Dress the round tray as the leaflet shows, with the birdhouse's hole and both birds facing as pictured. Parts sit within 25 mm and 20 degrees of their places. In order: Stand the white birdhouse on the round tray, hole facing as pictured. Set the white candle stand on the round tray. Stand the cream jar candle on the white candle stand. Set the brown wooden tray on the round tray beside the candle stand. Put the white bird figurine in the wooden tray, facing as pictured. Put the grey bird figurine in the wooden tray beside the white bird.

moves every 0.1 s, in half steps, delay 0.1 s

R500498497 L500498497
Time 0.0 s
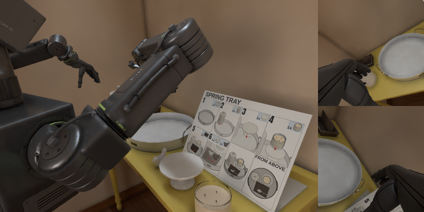C519 R496558456500600500561500579081t513490603i518589604m503590605r489590602l476588586e511508366 L414545483500600500439500421080t513510603i518411604m503410605r489410602l476412586e327519449

B499500495
B498499483
B496497465
B495496449
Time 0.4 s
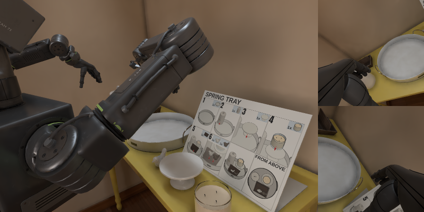C519 R500558451500600500565500576081t513490603i518589604m503590605r489590602l476588586e511508360 L420545482500600499435500424080t513510603i518411604m503410605r489410602l476412586e332519451

B493495437
R502500494 B493494430
B492494428
B493495432
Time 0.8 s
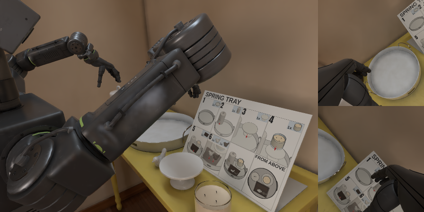C519 R519558426500600500578500562081t513490603i518589604m503590605r489590602l476588586e512508336 L445545472500600500422500438080t513510603i518411604m503410605r489410602l476412586e353519459

B493496441
B495497454
B497498470
B499499487
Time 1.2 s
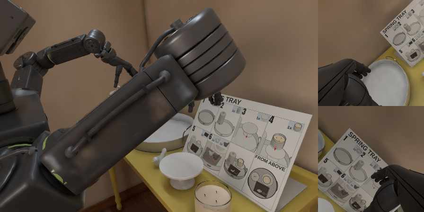C519 R528558407500600500586500551081t513490603i518589604m503590605r489590602l476588586e509508319 L462545463500600500414500449080t513510603i518411604m503410605r489410602l476412586e369519463

hold
hold
hold
hold
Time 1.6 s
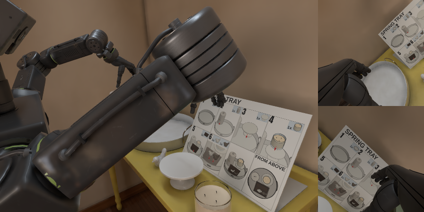C519 R528558407500600500586500551081t513490603i518589604m503590605r489590602l476588586e508508318 L462545463500600500414500449080t513510603i518411604m503410605r489410602l476412586e369519463

hold
hold
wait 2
E509497
E531491
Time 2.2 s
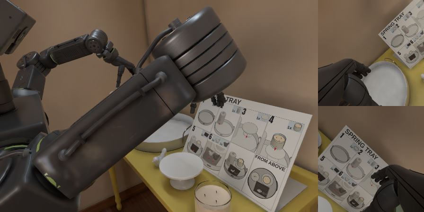C519 R528558407500600500586500551081t513490603i518589604m503590605r489590602l476588586e508508318 L462545463500600500414500449080t513510603i518411604m503410605r489410602l476412586e369519463

E564481
E598471
E626463
E643458
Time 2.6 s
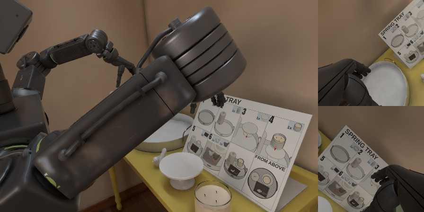C519 R528558407500600500586500551081t513490603i518589604m503590605r489590602l476588586e508508318 L462545463500600500414500449080t513510603i518411604m503410605r489410602l476412586e369519463

E647457
E638459
E615466
E581476
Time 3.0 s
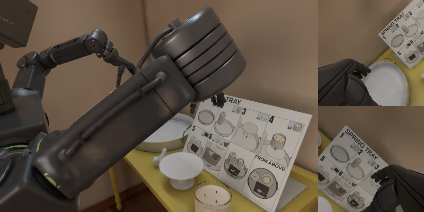C519 R528558407500600500586500551081t513490603i518589604m503590605r489590602l476588586e508508318 L462545463500600500414500449080t513510603i518411604m503410605r489410602l476412586e369519463

hold
hold
hold
hold
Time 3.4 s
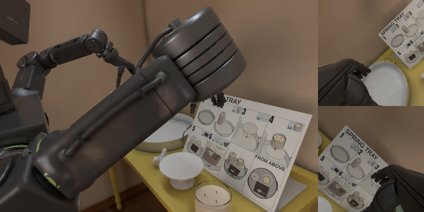C519 R528558407500600500586500551081t513490603i518589604m503590605r489590602l476588586e508508318 L462545463500600500414500449080t513510603i518411604m503410605r489410602l476412586e369519463

hold
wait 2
L494502515502496500500t500495501i500505501m500505500r500505500l500503502
L486504536504492498500t500490501i500510501m500511500r500511500l500508504e493534511
L475510565506488495500t500489501i500512501m500512500r500512500l500509504e486560518
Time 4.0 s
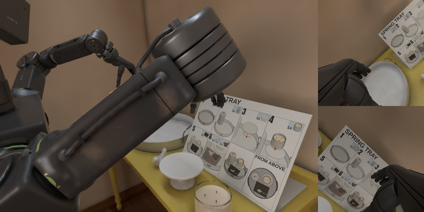C519 R528558407500600500586500551081t513490603i518589604m503590605r489590602l476588586e508508318 L462545464500600500414500448080t513508604i518414605m503413605r490413602l476414587e368520463

L465514588505484493500t500487500i500512500m500512500r500512500l501509504e484578520
L459516607507480493500t500488500i500511500m500512500r500512500l501508503e475572513
L454518617509476493500t500488500i500511500m500512500r500512500l500511502
L454518619511476493500t500487500i500511500m500512500r500512500l500514501
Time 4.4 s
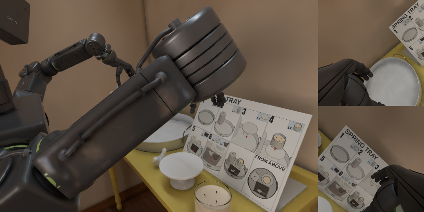C519 R528558407500600500586500551081t513490603i518589604m503590605r489590602l476588586e508508318 L457548479504600503420505441051t513493605i518429606m503428605r490428602l477425592e365532466

L454518621511476493500t500495500i500502500m500501500r500505500l500507500
L454518621511476493500t501483497i500507499m500503499r500504500l500504499
L455520623509476493500t500499500i500504500m500504500r500503500l500500499
L455520623511476493500t500494499i500505499m500504499l500502500
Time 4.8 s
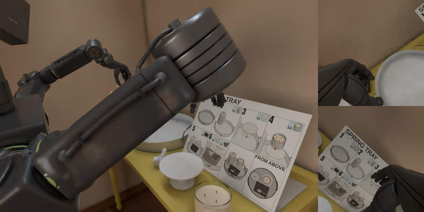C519 R528558407500600500586500551081t513490603i518589604m503590605r489590602l476588586e508508318 L449551500507599509429511431031t513479604i518437605m503435605r490437602l477436592e361540466

L455520623511476493500t501484496i500512498m500508499
L455518623511476493500t500501500i500501500m500501500
L454518621511476493500t500506501i500497501
L454518621511476493500
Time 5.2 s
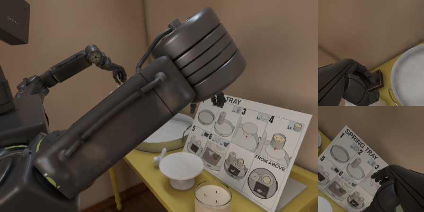C519 R528558407500600500586500551081t513490603i518589604m503590605r489590602l476588586e508508318 L443554519509599514438517423014t513470602i518446604m503441604r490439602l477437592e360542466

L454518621511476493500
L455516623511476493500
L457516623511476493500
L458516617511476493500
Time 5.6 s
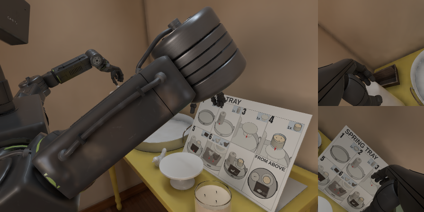C519 R528558407500600500586500551081t513490603i518589604m503590605r489590602l476588586e508508318 L434558542511597521451523416030t513482604i518439606m503439605r490439602l477437592e363541467

L461514607511478493500
L469510586512482495500
L478504563510488495500
L490500535506492497500
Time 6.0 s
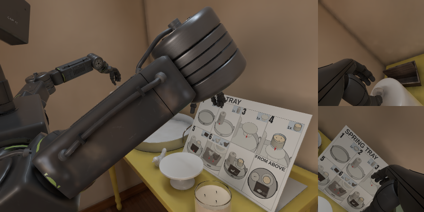C519 R528558407500600500586500551081t513490603i518589604m503590605r489590602l476588586e508508318 L428561560511596527462529412030t513482604i518439606m503439605r490439602l477437592e370538468

hold
hold
L500496496
hold
